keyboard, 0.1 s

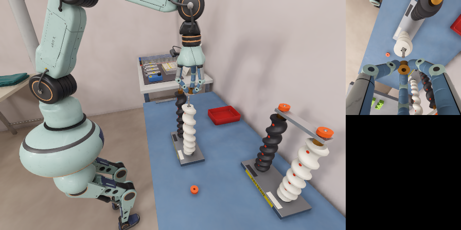R 49 246 535, -2 100 -1, 98 2 21, 19, tips 0 -16 147, 16 9 146, -15 10 147. Base. Camera 619, -4 56 83, 100 7 0

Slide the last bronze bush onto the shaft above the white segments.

> a2 f4 w1 x15
